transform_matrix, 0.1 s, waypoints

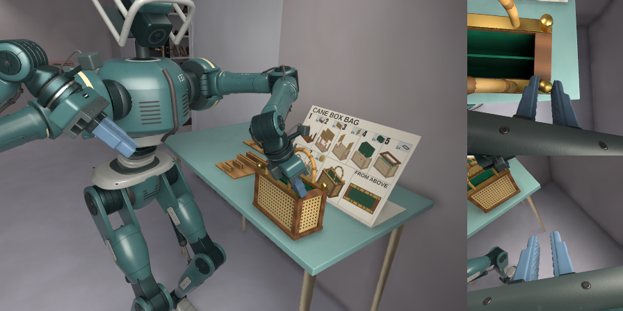R 353 -276 1118, 50 50 -71, 71 -70 1, 17. L 529 85 940, 26 43 -86, 85 -52 -1, 18. Base. Camera 809 -547 1321, -57 72 -40, 78 63 2
right matrix: 0.493 0.714 0.497 0.353 0.513 -0.700 0.496 -0.276 0.702 0.010 -0.712 1.118; gripper: 0.017
left matrix: 0.453 0.853 0.258 0.529 0.736 -0.521 0.432 0.085 0.503 -0.005 -0.864 0.940; gripper: 0.018
base: 0.000 0.000 0.000

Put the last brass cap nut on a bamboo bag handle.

right matrix: 0.490 0.722 0.488 0.353 0.520 -0.692 0.501 -0.276 0.699 0.008 -0.715 1.118
left matrix: 0.452 0.852 0.264 0.529 0.735 -0.523 0.431 0.084 0.506 -0.001 -0.863 0.940; gripper: 0.026
base: 0.000 0.000 -0.001
